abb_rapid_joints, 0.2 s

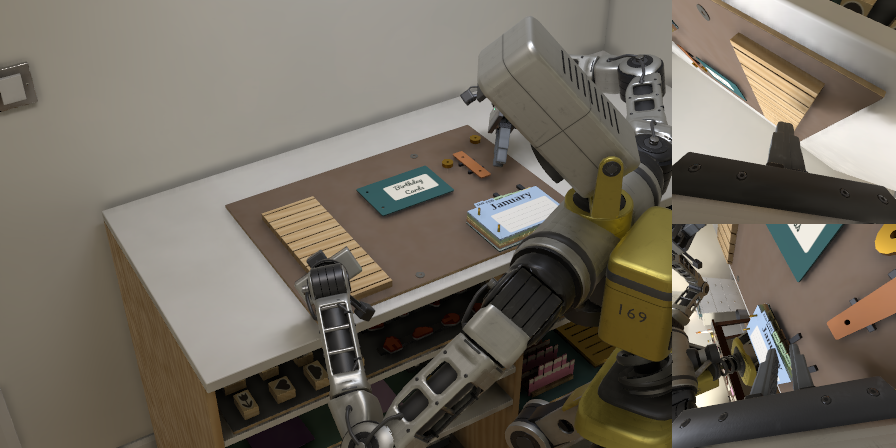R joints 98 69 -109 74 -36 98 -35, 394 -347 77, -30 71 -63, 47 -46 -75, 17. L joints 26 49 -25 121 68 -56 23, 477 137 69, 55 -65 -53, 49 76 -43, 0. Torso joints 313. Base. Camera -407 1191 1172, 51 -63 -59, -80 -60 -5
T_ROB_R: MoveAbsJ [97.9,69.3,-108.7,74.0,-36.5,98.2,-34.6], vmax, fine, tool0;
T_ROB_R: g_MoveTo 17.0;
T_ROB_L: MoveAbsJ [26.4,49.1,-25.1,120.7,68.1,-56.0,22.8], vmax, fine, tool0;
T_ROB_L: g_MoveTo 0.0;
Set_torso [313.1];
Set_base [0.0,0.0,0.0];

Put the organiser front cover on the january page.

T_ROB_R: MoveAbsJ [98.7,63.4,-108.2,71.1,-42.1,98.7,-37.1], vmax, fine, tool0;
T_ROB_L: MoveAbsJ [33.0,40.1,-31.6,117.5,57.8,-58.2,25.7], vmax, fine, tool0;
